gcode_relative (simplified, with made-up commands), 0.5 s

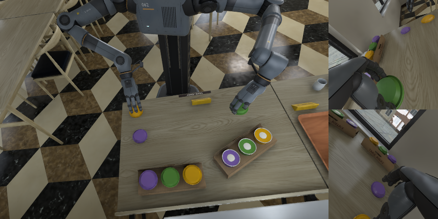R 486 -68 133, 13 2 -99, 87 47 12, 96, tips 16 -13 122, 29 105 124, 6 107 125, -18 107 121. L 442 442 173, 1 -1 -100, -80 60 -1, 61, tips 17 -9 124, 27 -85 125, 6 -89 125, -14 -43 56. Base. Camera 956 296 881, -50 -23 -83, -25 96 -11

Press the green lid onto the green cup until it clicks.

T1 G91 G1 X0.0 Y0.0 Z0.0 A0.0 B0.0 C0.0 S95.9
T2 G91 G1 X101.5 Y43.0 Z-12.2 A-0.5 B-0.2 C0.4 S46.6
